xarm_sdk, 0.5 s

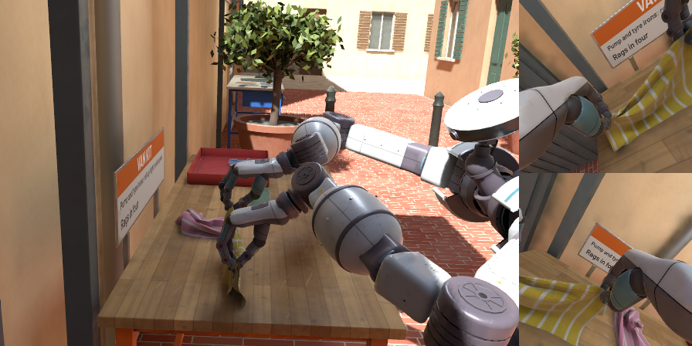R 806 -58 1008, 42 -1 -91, 91 0 42, 0, tips 22 51 151, 29 70 154, 6 70 153. L 784 175 954, 23 1 -97, -97 1 -23, 0, tips 22 -52 151, 30 -70 154, 6 -68 153. Base. Camera 758 1289 1459, -1 -97 -26, -100 0 4
right.set_servo_cartesian([806.5, -57.5, 1008.1, 155.2, 0.5, 89.7])
right.set_gripper_position(0)
right.move_thumb(21.7, 51.4, 150.9)
right.move_index(29.2, 70.2, 153.8)
right.move_middle(5.6, 70.4, 152.6)
left.set_servo_cartesian([784.3, 174.5, 954.5, -166.8, 0.6, -90.2])
left.set_gripper_position(0)
left.move_thumb(21.7, -51.6, 151.4)
left.move_index(30.0, -69.6, 154.1)
left.move_middle(6.4, -67.9, 152.5)
base.move(0.0, 0.0, 0.0)

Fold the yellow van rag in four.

right.set_servo_cartesian([854.8, -58.0, 970.6, 153.4, 0.1, 89.7])
right.move_thumb(23.2, 62.6, 146.8)
right.move_index(29.5, 60.5, 150.5)
right.move_middle(5.8, 68.3, 151.6)
left.set_servo_cartesian([808.8, 174.3, 937.9, -168.7, 0.3, -90.3])
left.move_thumb(22.7, -62.6, 147.4)
left.move_index(29.8, -61.3, 150.6)
left.move_middle(6.5, -66.6, 151.8)
base.move(-0.2, -0.2, 0.0)
